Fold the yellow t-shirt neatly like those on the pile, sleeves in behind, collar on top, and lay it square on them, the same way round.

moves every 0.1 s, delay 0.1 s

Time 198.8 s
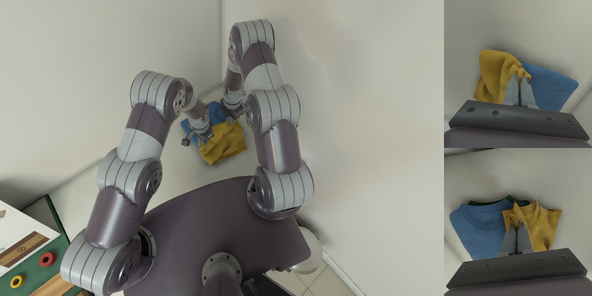C565 R509696379500600500567500426007e515575351 L479697351500600500430500571007e467579317

R500502493 L499500498
R499502494 L499501498
R499502495 L498501497
R499503495
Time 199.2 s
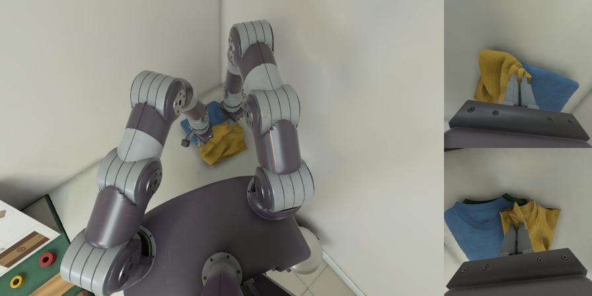C565 R509698376500600500567500426007e515576351 L478698351500600500430500571007e467579318

R499504496 L499500497
R500504497 L499501497
R500504498 L498501497
R499505499 L498501497
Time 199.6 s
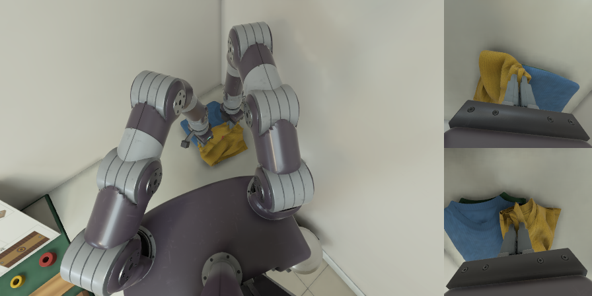C565 R509700376500600500567500426007e515578351 L478699350500600500430500571007e467580318

R498505500
R498504500 L499500498
R499503500 L499500498500500501500
R499502499
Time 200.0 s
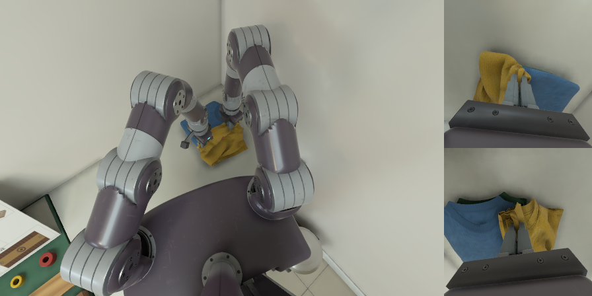C565 R509702376500600500567500426007e514579352 L478699350500600500430500571007e467580318

hold
hold
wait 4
R500499499501500500510
R500498499501500499524
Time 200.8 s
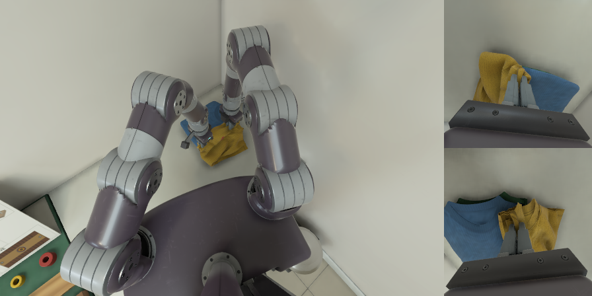C565 R509702376500600500567500426013e514579352 L478699350499600500430499571007e467580318

R499498499 L499499498
R499497499500500500512
R499496500
R499495500
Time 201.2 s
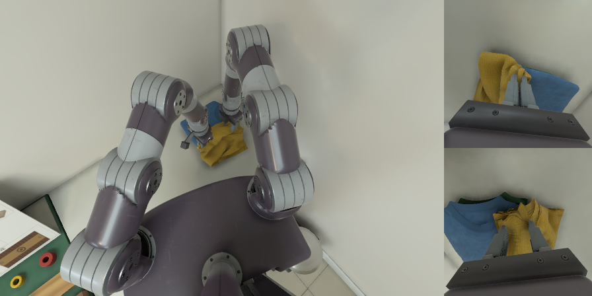C565 R509701376500600501567500425043e514579352 L478699349499600500430499571007e467580318

R499493500
R499491499
R499489498
R500488498
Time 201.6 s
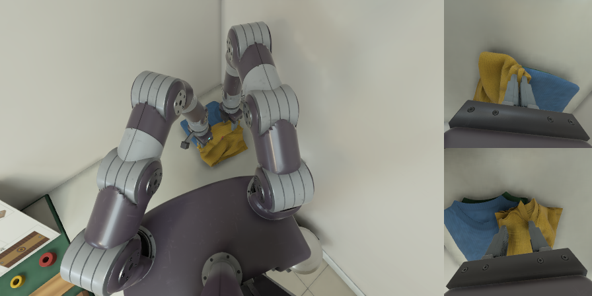C565 R508698376500600501567500425043e514576350 L478699349499600500430499571007e467580318

R500488498
R501489498
R503493495
R505497492500501500500
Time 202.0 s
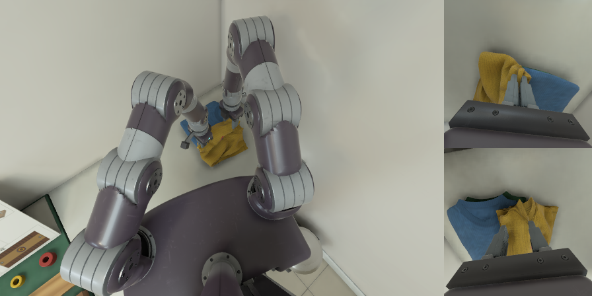C565 R509694376500600501567500425043e515572349 L478699349499600500430499571007e467580318

R510500485500502500500
R515500479500502500500
R517500476500502500500
R518500474500502500500
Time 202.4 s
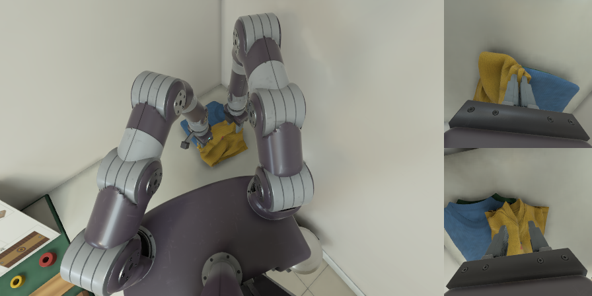C565 R515694368500600501565501424043e518570348 L478699349499600500430499571007e467580318

R517501476500502500500
R515503478
R513505480e509504497 Le500501501
R512507481e509508491 Le500501501
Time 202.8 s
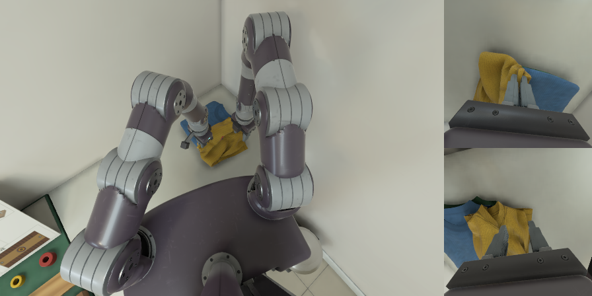C565 R522696359500600501563501422043e523570347 L478699349499600500430499571007e467579318

R511509483e509510487 Le500501501
R510509484
R509509485
R507509487
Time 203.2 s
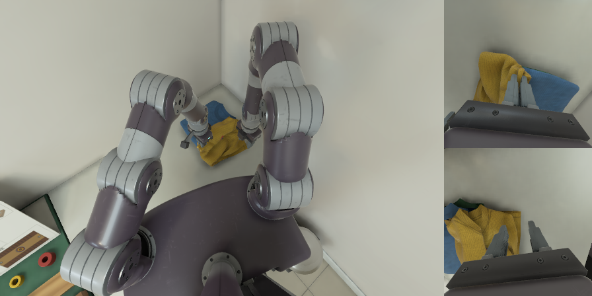C565 R526700352500600501563501423043e527573345 L478698350499600500430499571007e467579318

R505507490
R504505492
Re503506475 Le500501501
hold
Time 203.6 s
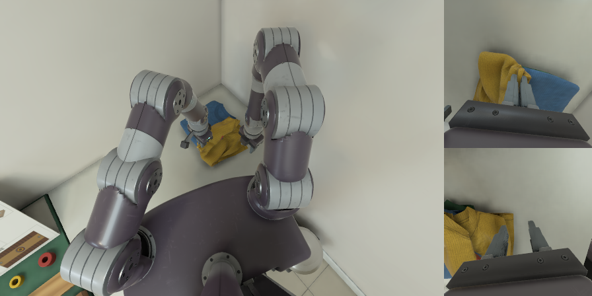C565 R528702349500600501563500423043e528576341 L478698349499600500430499571007e467579317

hold
hold
hold
hold
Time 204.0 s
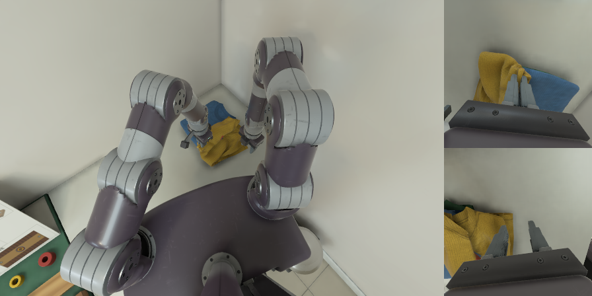C565 R528702349500600501563501422043e529576339 L478698350499600500430499571007e467579318

hold
R500499499
hold
hold
